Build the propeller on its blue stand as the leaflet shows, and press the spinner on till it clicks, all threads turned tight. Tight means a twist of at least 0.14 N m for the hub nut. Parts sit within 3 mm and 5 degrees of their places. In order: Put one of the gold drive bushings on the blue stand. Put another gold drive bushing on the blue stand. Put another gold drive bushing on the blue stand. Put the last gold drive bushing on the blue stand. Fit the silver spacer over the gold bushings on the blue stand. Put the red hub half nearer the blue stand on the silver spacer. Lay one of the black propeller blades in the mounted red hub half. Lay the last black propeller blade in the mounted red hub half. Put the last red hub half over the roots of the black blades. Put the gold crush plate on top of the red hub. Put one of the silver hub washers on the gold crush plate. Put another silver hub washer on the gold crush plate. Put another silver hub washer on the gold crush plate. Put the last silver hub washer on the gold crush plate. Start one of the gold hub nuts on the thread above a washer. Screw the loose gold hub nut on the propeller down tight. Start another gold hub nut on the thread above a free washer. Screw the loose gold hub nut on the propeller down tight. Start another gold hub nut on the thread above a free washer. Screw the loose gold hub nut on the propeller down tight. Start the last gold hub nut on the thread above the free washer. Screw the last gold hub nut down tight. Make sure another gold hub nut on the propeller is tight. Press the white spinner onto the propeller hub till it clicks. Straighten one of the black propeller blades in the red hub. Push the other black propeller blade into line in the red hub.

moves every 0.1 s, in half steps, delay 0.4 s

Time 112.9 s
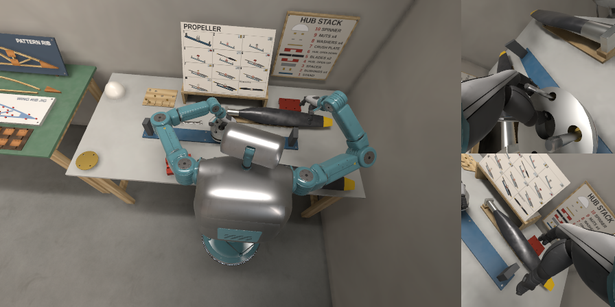C562 R602710423500600500484500599096t515488623i521606624m504606625e650705359 L507772438491599505401490507039t515480624i522426625m504426626e425717408

hold
hold
hold
L499508498e498500499
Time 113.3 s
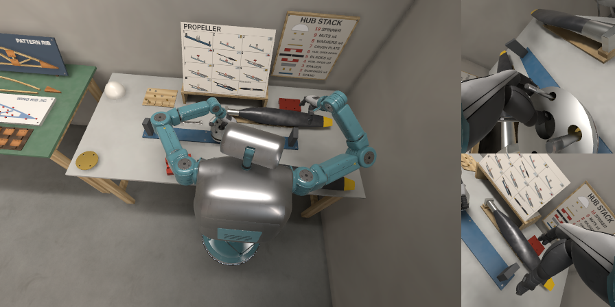C562 R602710422500600500484500599096t515488623i521606624m504606625e650705359 L507772439491599504401490506039t515480624i522426625m504426626e425717408

L499516498e498506499
L500520500e497510497
L500520500e497510497
L500516500e497508497
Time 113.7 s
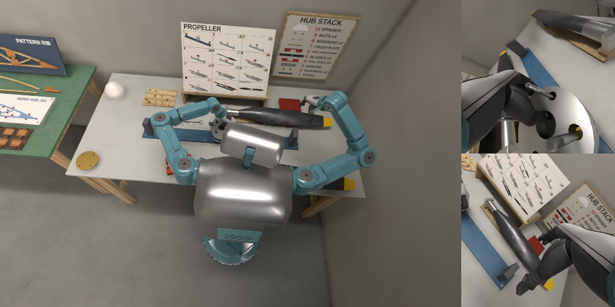C562 R602710422500600500484500599096t515488623i521606624m504606625e650705359 L507772439491599505401490506039t516480624i522426625m504426626e425717408

Le497506497
hold
hold
L502506501
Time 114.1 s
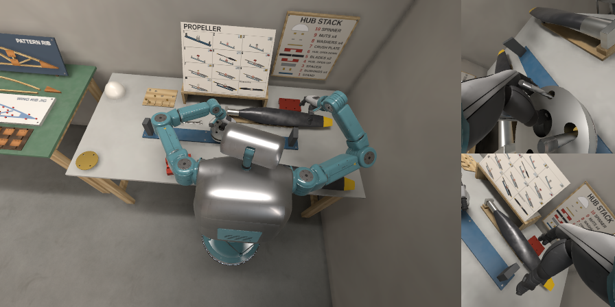C562 R602710422500600500484500599096t515488623i521606624m504606625e650705359 L507775438490599505401489506039t515479624i522426625m504425626e425717408

L502500501
L501500502499496498500
hold
L500502500499500498500
L499502498499504498500
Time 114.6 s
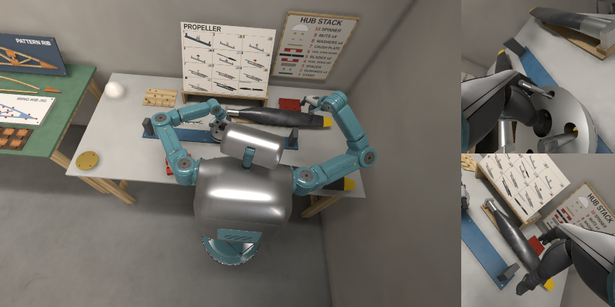C562 R602710422500600500484500599096t515488623i521606624m504606625e650705359 L507775439490599505401489506039t515479624i522426625m504425626e426717408

L501502498
hold
L502500499499496498500
L504500501499494498500
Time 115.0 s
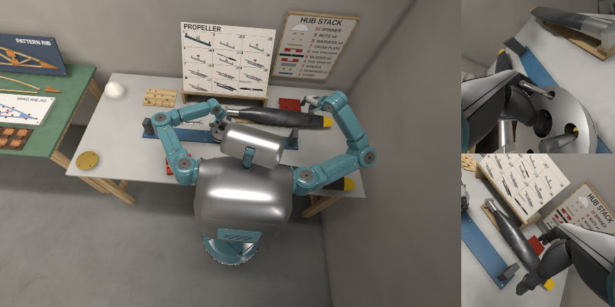C562 R602710422500600500484500599096t515488623i521606624m504606625e650705359 L507774439490599504401489506039t515479624i522426625m504425626e426717408

hold
L502502501501502498500
L501502502501504498500
L501500502499504498500
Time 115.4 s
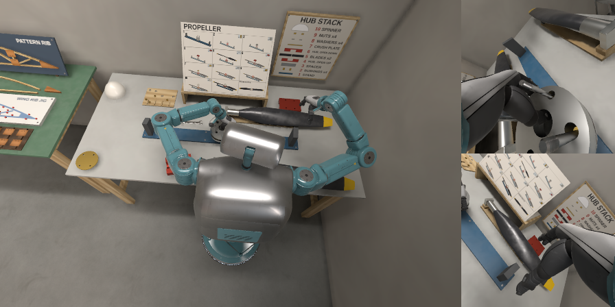C562 R602710422500600500484500599096t515488623i521606624m504606625e650705359 L507774438489599504401489506039t515479624i522426625m504425626e426717408

L501500502499498498500
L500492500501494498500
L499490498
L499492498501498502500
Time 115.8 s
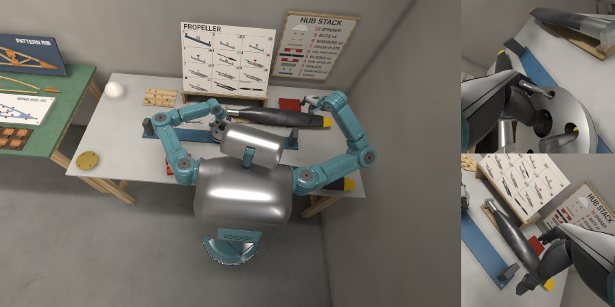C562 R602710422500600500484500599096t515488623i521606624m504606625e650705359 L507775439490599505401489507039t516479624i522426625m504425626e426717408

L501494496499502502500
L503494495501504502500
hold
L504494499501496504500
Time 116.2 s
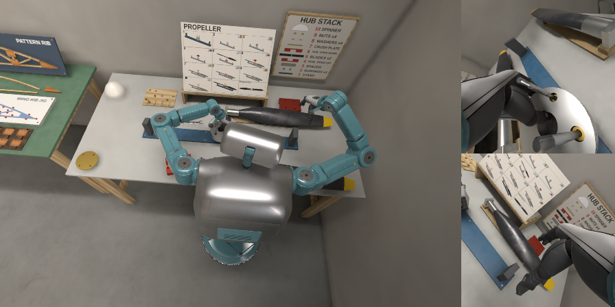C562 R602710422500600500484500599096t515488623i521606624m504606625e650705359 L507775439492600504400492505039t515480624i522426625m504426626e425718407

L502496501
L500500500
L500502500
L499502498e501496502
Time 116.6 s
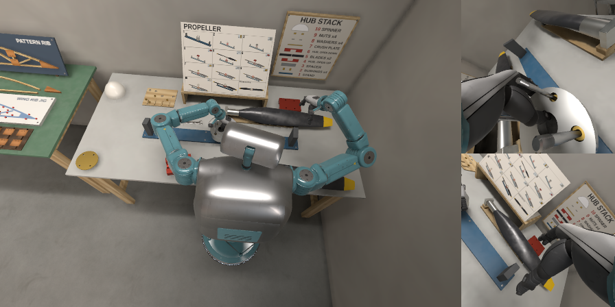C562 R602710423500600500484500599096t515488623i521606624m504606625e650705359 L507775438492600505401492507039t516480625i522426625m504426626e425719407

Le501496502
hold
hold
hold
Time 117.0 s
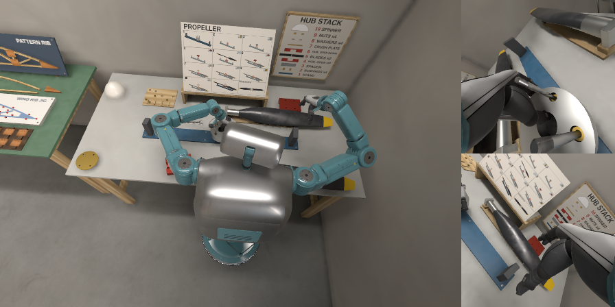C562 R602710423500600500484500599096t515488623i521606624m504606625e650705359 L507776439491600505401491506039t515480624i522426625m504426626e425719407

L500506500499500498500t503480495i499512498m500507498
Lt501500500i500501500m500501500
Lt500501500i500499500m500499500
Lt500501500i500498500m500498500
Lt500501500i500498500m500497500
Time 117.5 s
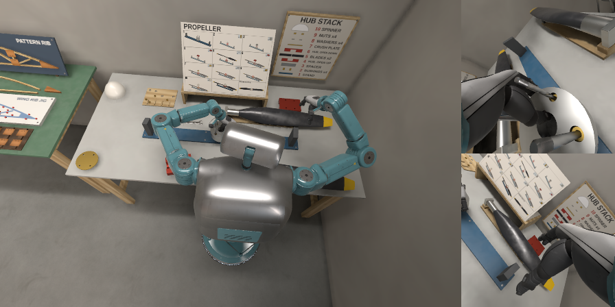C562 R602710422500600500484500599096t515488623i521606624m504606625e650705359 L507776439491599505401491506039t515480624i522426625m504426626e425718407

Lt500501500i500497500m500497500
Lt500508500i500492500m500493500
Lt500508500i500491500m500493500
Lt500506500i499495500m500496500
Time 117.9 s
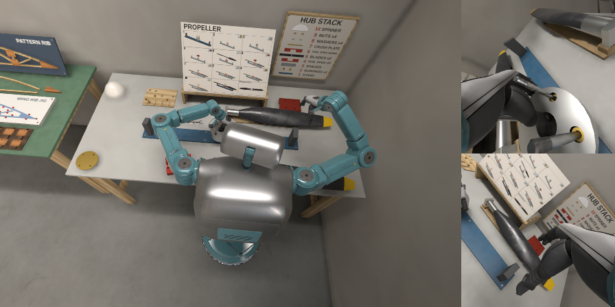C562 R602710422500600500484500599096t515488623i521606624m504606625e650705359 L507777439492600504401492506044t515483625i522424625m504424626e425719407

Lt500502500i499500500
Lm500500499
Lt500499500i500501500
hold
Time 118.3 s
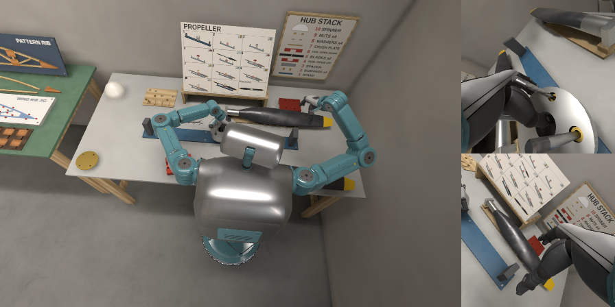C562 R602710422500600500484500599096t515488623i521606624m504606625e650705359 L507777439492600504401492506056t515489625i522417626m504418626e425719407

hold
L500478500
L500454500
L500432500e497462503
L500420500e497458503
L500414500e499456504
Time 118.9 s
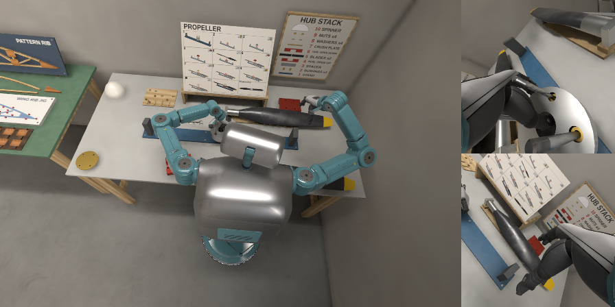C562 R602710422500600500484500599096t515488623i521606624m504606625e650705359 L507777439492600504401492506058t515490625i521417626m504416625e425719407

L499414498
L500412500
L500416500
L502432499
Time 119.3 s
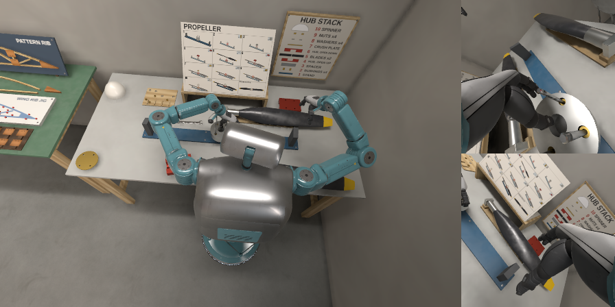C562 R602710422500600500484500599096t515488623i521606624m504606625e650705359 L507764439492600505401492506058t515490625i521417626m504416625e424712408

L500450500
L500472500
hold
hold
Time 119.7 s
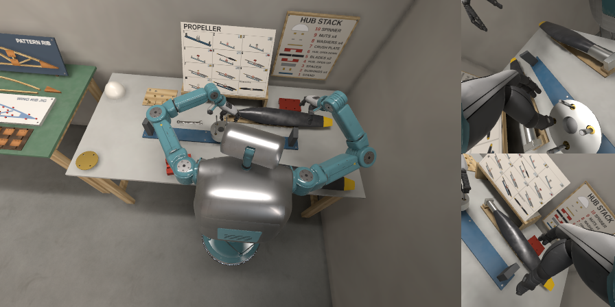C562 R602710422500600500484500599096t515488623i521606624m504606625e650705359 L507745439492600505400492506058t515490625i521417626m504416625e424704408

hold
Lt500501500i500497500
Lt500512500i500485497m500492499
Lt500529495i500472493m500481497
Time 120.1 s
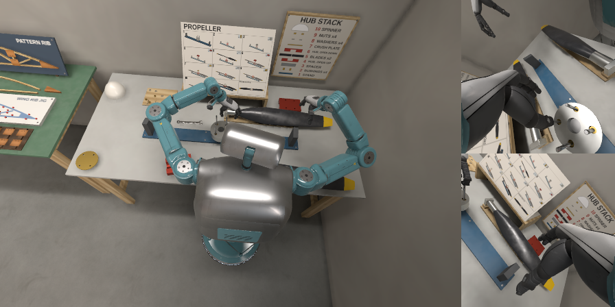C562 R602710422500600500484500599096t515488623i521606624m504606625e650705359 L507738438492600504401492506058t515490625i521417626m504416625e425701409

Lt500539486i500465487m500465490
Lt501533484i500469485m500466487
Lt499519487i500480488
Lt500508493m500486491
Lt500503496
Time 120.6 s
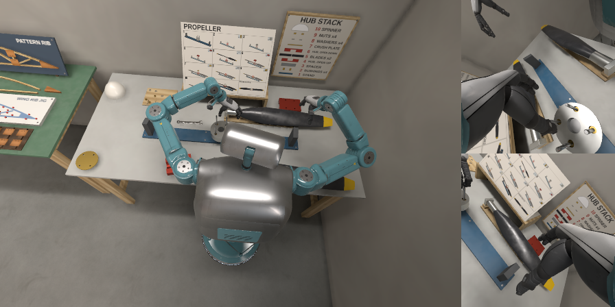C562 R602710422500600500484500599096t515488623i521606624m504606625e650705359 L507738438492600504401492506082t515502625i521402623m504408624e425701409

hold
L490504495500502500500t500495505i500507506m500506506
L474514485500508500500t500489509i500511509m500511509
L454526472499516498500t500492507i500505503m500502501e457514475
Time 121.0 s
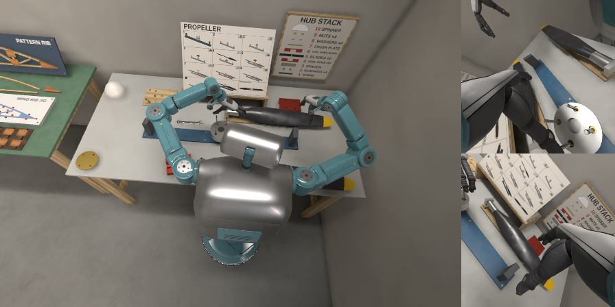C562 R602710422500600500484500599096t515488623i521606624m504606625e650705359 L507738438492600504401492506096t515535608i521371608m504372610e425701409

L433536460497524497500t500501499i500502501m500501501e440520462
L418544451497534497500t500500499i500503502m500503503
L413548447497544497500i500503503m500504504
L412550445497550497500t500497502i500503503m500504503
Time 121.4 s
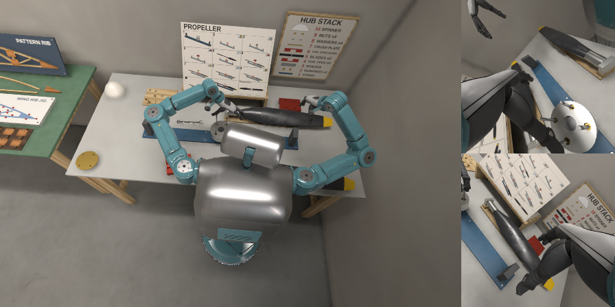C562 R602710422500600500484500599096t515488623i521606624m504606625e650705359 L505740437492600505401492508096t515531612i521376612m504376614e423702407

L410550446494552495500
L410550446494556495500
L410548446495558497500t500498501
L410550446493558498500t500496502i500505502m500503501
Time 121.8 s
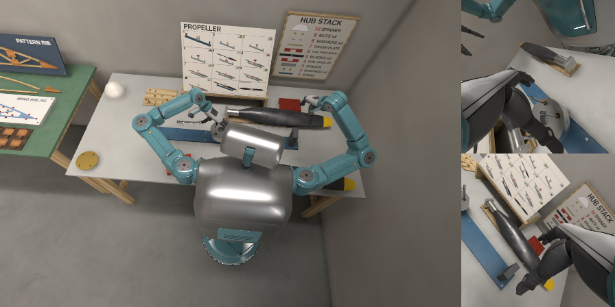C562 R602710422500600500484500599096t515488623i521606624m504606625e650705359 L489748427496600505405495532096t515529613i521380615m504379617e410708398

L410550446491558498500t500486506i500512504m500507502
L410550446494554500500t500500501i500499499m500499500e476502463
L411550447494550500500t500503499m500497499e476498461
L414548449494546502500i500493497
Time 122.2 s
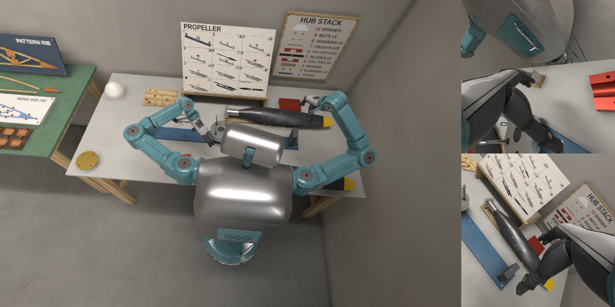C562 R602710422500600500484500599096t515488623i521606624m504606625e650705359 L467760413502600503430499571096t515525615i521381617m504381618e400713387

L418546450494540502500t500503498
L430540456496530501500
L446530466498518501500
L467518481499510502500
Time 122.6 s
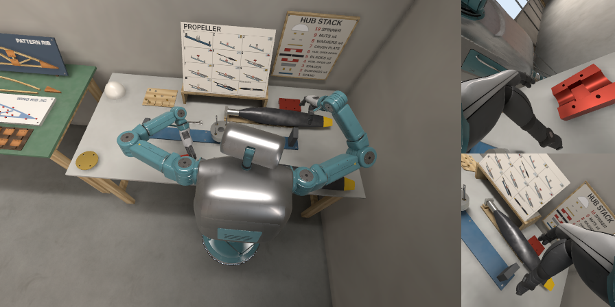C562 R602710422500600500484500599096t515488623i521606624m504606625e650705359 L448771402503600497462504592096t515523617i521383617m504382618e395714378

hold
L498502499
L500500500500500500500
hold
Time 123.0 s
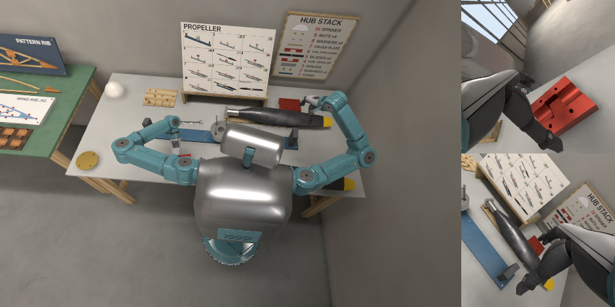C562 R602710422500600500484500599096t515488623i521606624m504606625e650705359 L436778393503600494479506598096t515524616i521382616m504381618e390714370

hold
L500522500
L498544501498500501500
L499554502
L499556502
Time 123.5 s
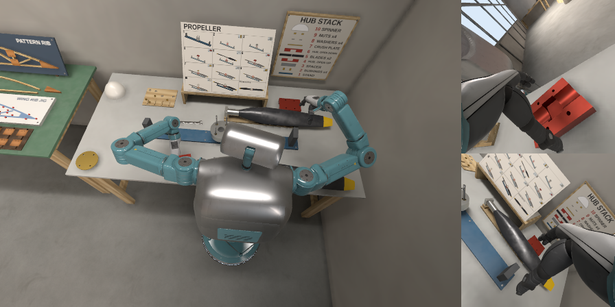C562 R602710422500600500484500599096t515488623i521606624m504606625e650705359 L434779392502600494481506598096t515524616i521382616m504381618e390714369

L500546500
L500530500
L500514500
hold
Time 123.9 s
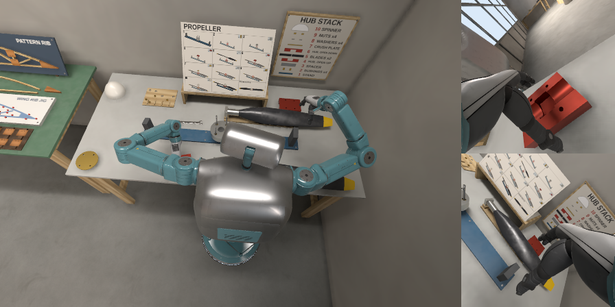C562 R602710422500600500484500599096t515488623i521606624m504606625e650705359 L434787393501600493481507598096t515524616i521382616m504381618e391716371

hold
hold
L500500500t500496503i500504503m500505504
Lt500495503
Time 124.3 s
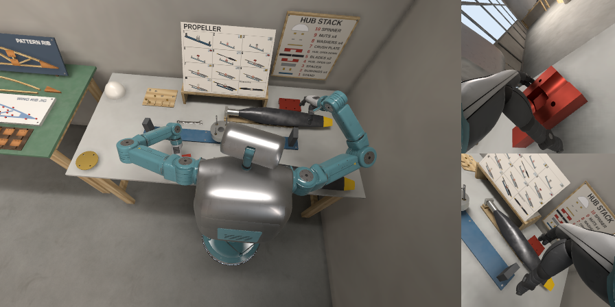C562 R602710422500600500484500599096t515488623i521606624m504606625e650705359 L434794393501600493481507598096t515524616i521382616m504381618e392719372

Li500505503m500505503
Li500501501m500506503
Lm500506503
Lt500499501m500505503
Lt500498502m500500499
hold
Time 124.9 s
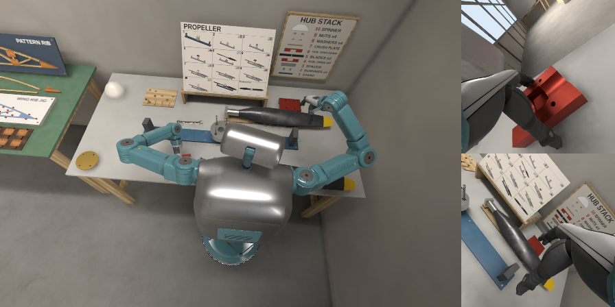C562 R602710422500600500484500599096t515488623i521606624m504606625e650705359 L434794393502600493481507598096t515520618i521385619m504385621e392719372

Lt500494503
Lt500494503
Lt500493503
Lt500494502m500499500
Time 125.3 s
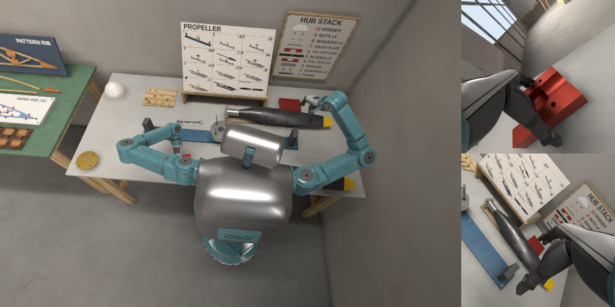C562 R602710422500600500484500599096t515488623i521606624m504606625e650705359 L434794392502600493481507598096t515519620i521385619m504388623e392719372

Lt500495502m500499500
Lt500489503i500511504m500505501
Lt500475504i500520506m500510502
Lt501461503i499527507m500514502
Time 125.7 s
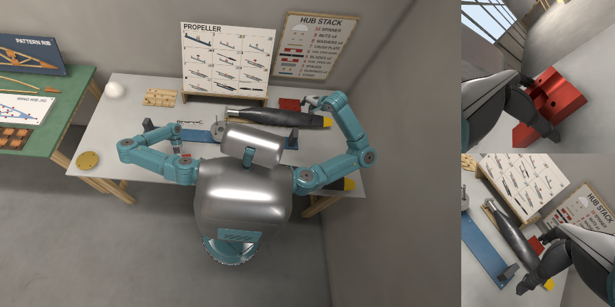C562 R602710422500600500484500599096t515488623i521606624m504606625e650705359 L434794393501600493481507598096t515513623i521384619m504387622e392719372

hold
Lt500467502i499526506m500513502
Lm500514502
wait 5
L500480500
L502456501500498500500
L509432508500484500500
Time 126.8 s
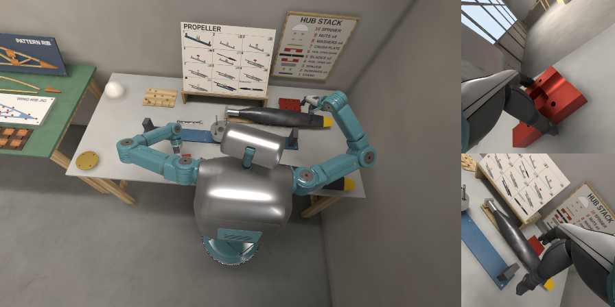C562 R602710422500600500484500599096t515488623i521606624m504606625e650705359 L434794393502600493481507598096t515505625i521388620m504389622e392719372

L517414514500468500500
L526408525500452500500
L535414533500438500500
L540424536500430500500
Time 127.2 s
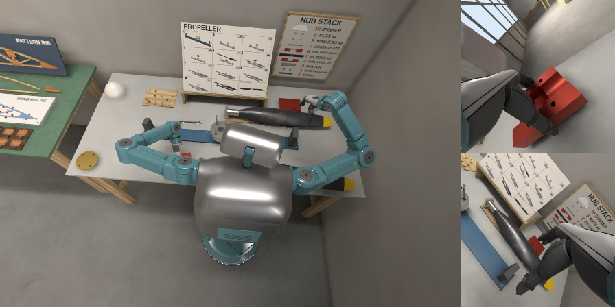C562 R602710423500600500484500599096t515488623i521606624m504606625e650705359 L434789393502600493479507598096t515505625i521388620m504389622e392718371

L540432536499428498500
L538438535499428498500
L538444535499428498500
L538448535499428498500
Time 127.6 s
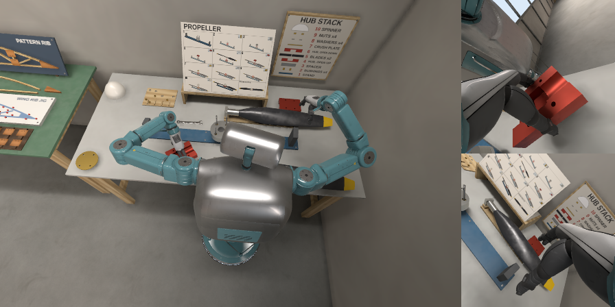C562 R602710423500600500484500599096t515488623i521606624m504606625e650705359 L440771399503600495443506582096t515505625i521388620m504389622e390713368

L538452535500428500500
L540456536502426499500
L541456538502426499500
L541458538501428498500
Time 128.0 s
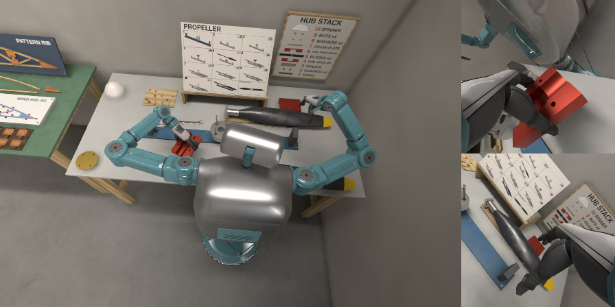C562 R602710423500600500484500599096t515488623i521606624m504606625e650705359 L447761406506600496412507547096t515505625i521388620m504389622e388709363

L543462539501428498500
L546466541502428499500
L548466542502428499500
L549468546502428499500e514498554
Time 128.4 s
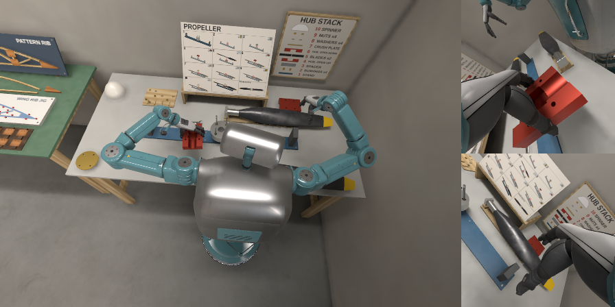C562 R602710422500600500484500599096t515488623i521606624m504606625e650705359 L457751415506600500401506488096t515505625i521388620m504389622e387707359

L552470549504426499500e529492577
L558474554504426501500
L563478556504428501500
L564486560504434501500t499468502m501514502
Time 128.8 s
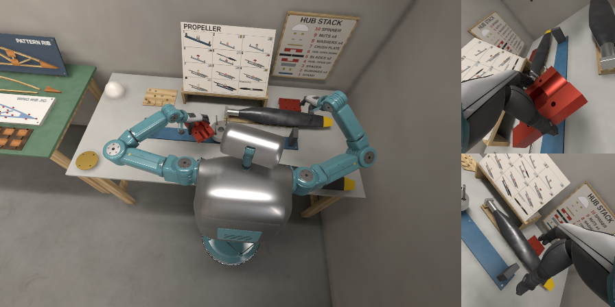C562 R602710423500600500484500599096t515488623i521606624m504606625e650705359 L465745422505600502417505444096t515505625i521388620m504389622e388707363

L562492561504442499500
L552500549504456501500
L540502536504472501500
L520498519504486501500
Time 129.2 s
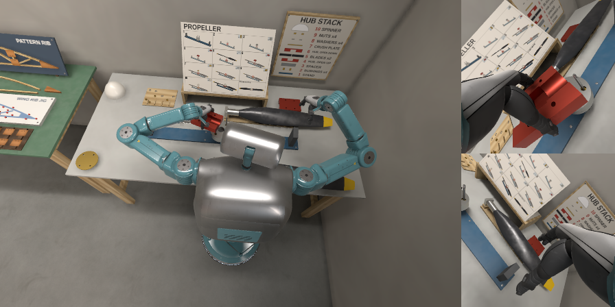C562 R602710423500600500484500599096t515488623i521606624m504606625e650705359 L478741435502600505463505407096t515505625i521388620m504389622e397706383

L506496507
hold
hold
L515494489
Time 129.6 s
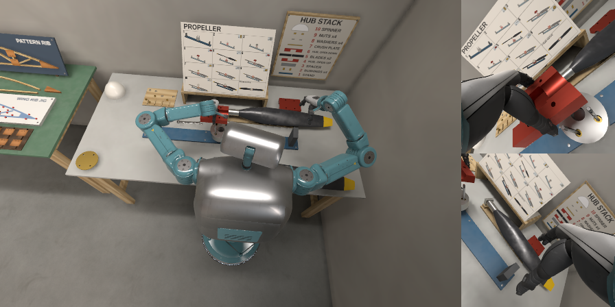C562 R602710423500600500484500599096t515488623i521606624m504606625e650705359 L488743444501600506491506401096t515505625i521388620m505389623e413707401

L528496477502500501500
L539502469t501469502i499526506
L539506469502500501500e536498523
L525512480e523502514
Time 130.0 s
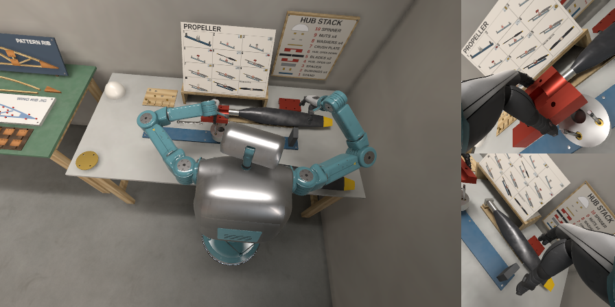C562 R602710423500600500484500599096t515488623i521606624m504606625e650705359 L489743444501600507492507401096t514505625i521388620m504389623e415707402

L510516493e510506505
L501516498e500508500
L499512498e502506499
Le500502500
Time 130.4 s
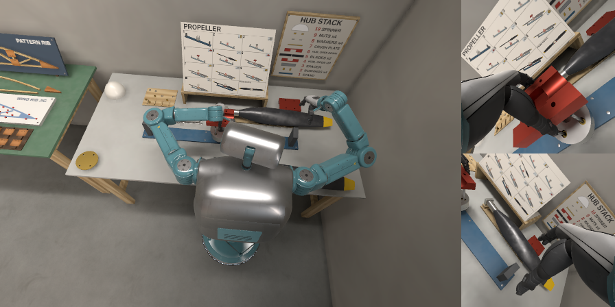C562 R602710423500600500484500599096t515488623i521606624m504606625e650705359 L496745439500600508492508401096t515505625i521388620m505390623e421708406

L500496500
hold
hold
Lt502468502m499514501
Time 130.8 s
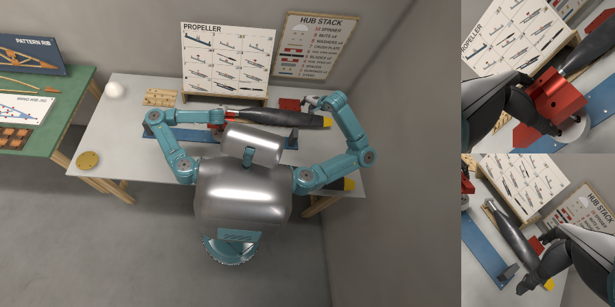C562 R602710423500600500484500599096t515488623i521606624m504606625e650705359 L497749438500600508492508401096t515506625i521388620m505390623e422710407

L499496498
L499510498
L500526500
L500536500
L501540498
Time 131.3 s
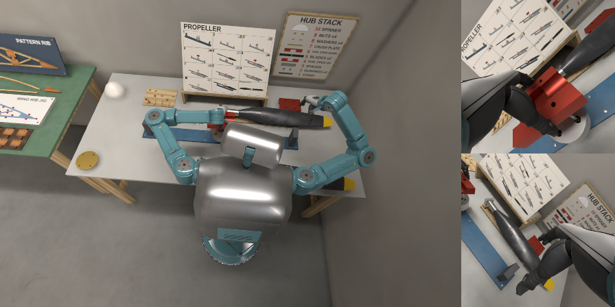C562 R602710423500600500484500599096t515488623i521606624m504606625e650705359 L497749438500600508492508401096t515506625i521388620m504390623e422710407

L501540498e501520498
L501540498e501518498
L499536498e501516496
L499530498e501516496
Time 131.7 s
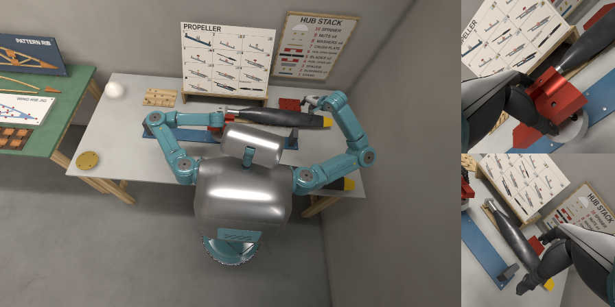C562 R602710423500600500484500599096t515488623i521606624m504606625e650705359 L497756438500600508492508401096t516506625i521388620m504390623e421713406

L500520500e501512498
L501512498e502508499
L501502498t499468502e502502501
Le502498501
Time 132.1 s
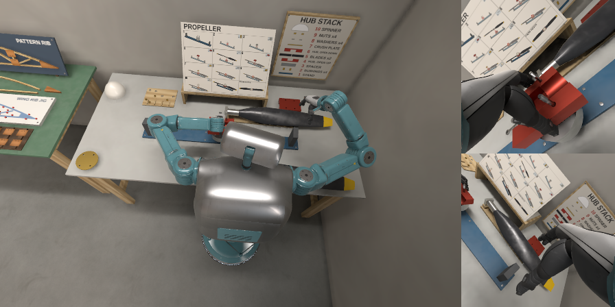C562 R602710423500600500484500599096t515488623i521606624m504606625e650705359 L497765438500600508492508401096t516506625i521388620m504390623e421718405

hold
L500496500
hold
L500502500t500476502i500519505m501510501
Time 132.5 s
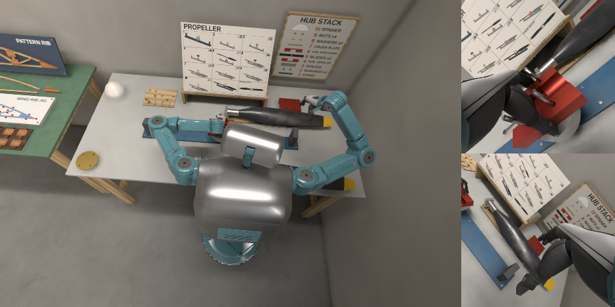C562 R602710423500600500484500599096t515488623i521606624m504606625e650705359 L497768438500600508492508401096t515506625i521388620m504390623e421720405

Lt500492501i500506502m500503500
Lt500501500i500499500m500499500
Li500499499m500498499
Lt500501501i500498499m500498499
Lt501500500i500498498m500498498
Lt500503499i500495496m500494496
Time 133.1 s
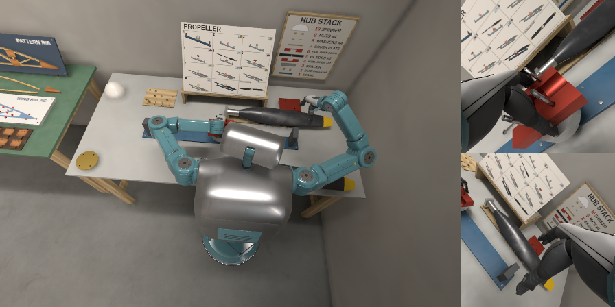C562 R602710422500600500484500599096t515488623i521606624m504606625e650705359 L497769438500600509492509401096t515507624i521388620m504389622e421720405

Lt500513493i500491493m500492494
Lt499516491i500493495m500494496
Lt500511494i500498499m500499500
Lt500502498i500502502m500502502
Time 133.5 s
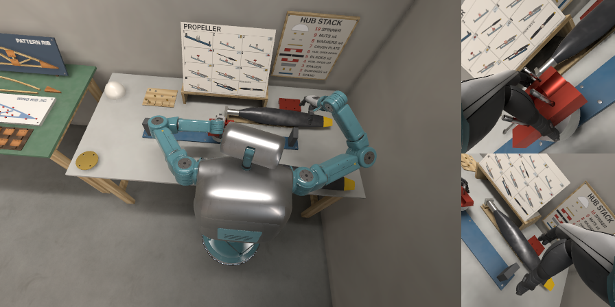C562 R602710422500600500484500599096t515488623i521606624m504606625e650705359 L497769438500600508492508401096t515511623i521385618m504386621e421720405

Lt501498501i500504503m500504503
Li500504503
Li500505503
hold
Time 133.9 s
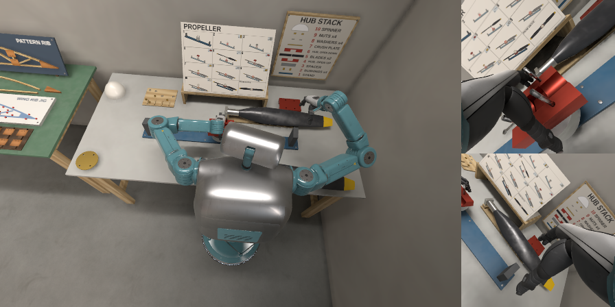C562 R602710422500600500484500599096t515488623i521606624m504606625e650705359 L497769438500600508492508401096t515525616i521378613m504380617e421720405

hold
hold
hold
hold
